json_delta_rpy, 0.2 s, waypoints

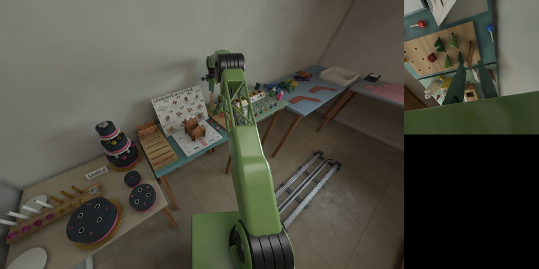R 1126 33 1041, 0 0 -100, 86 51 -1, 26. Base. Camera 21 189 1633, 70 -5 -71, -7 -100 0

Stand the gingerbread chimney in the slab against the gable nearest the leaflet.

{"arm": {"position": {"x": -0.1, "y": -0.6, "z": -3.4}}, "base": {"forward": 0.0, "left": -0.1, "turn_left": 0.0}}
